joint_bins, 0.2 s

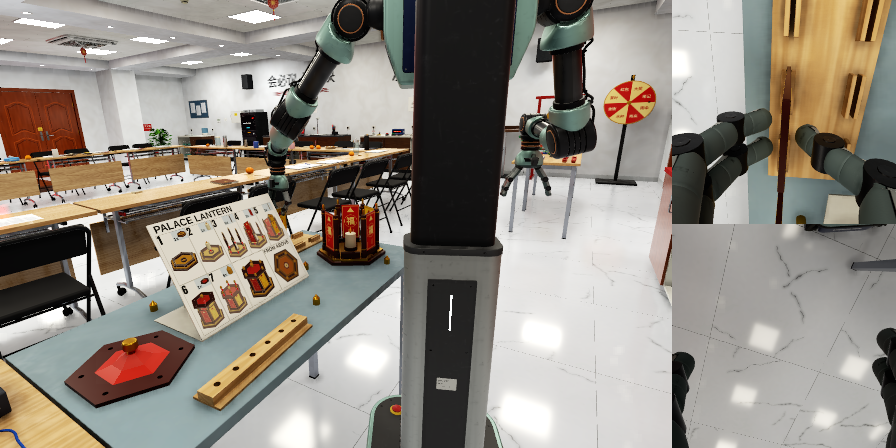R joints 7 14 94 15 -100 -89, 454 -319 969, 0 0 -100, 0 100 0, 126, tips 0 -75 146, 12 74 147, -12 74 147. L joints 13 39 51 39 -71 43, 423 589 896, 1 3 -100, -39 -92 -4, 16, tips 0 17 145, 12 -17 146, -12 -15 147. Torso joints 932. Base. Camera -952 110 1249, 95 17 -28, 17 -98 -3

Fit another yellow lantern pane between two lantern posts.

128 128 128 128 128 128 255 128 128 128 128 128 128 128 128 128 128 128 127 128 129 128 18 128 127 127 128 129 128 128 129 127 128 128 128 128
